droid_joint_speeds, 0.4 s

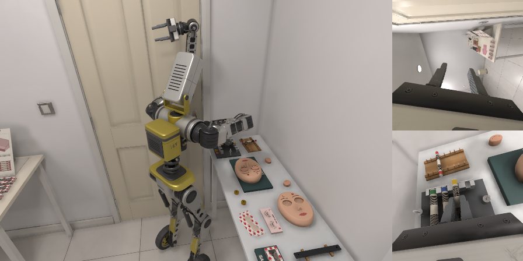R joints 85 5 -114 104 -130 103 141, 427 -51 63, 57 -42 -71, -59 -81 0, 13. L joints 123 -7 -10 58 -147 -104 61, 128 241 785, -81 57 -15, -6 -33 -94, 50. Torso joints 453. Base. Camera -660 -871 960, 60 62 -51, 71 -71 -3

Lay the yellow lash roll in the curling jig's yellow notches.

[-0.10, -0.03, -0.08, -0.09, -0.09, -0.07, 0.03, 0.91, 0.00, 0.00, 0.00, 0.00, 0.00, 0.00, 0.00, 0.54, 0.000, 0.000, 0.000, 0.000]
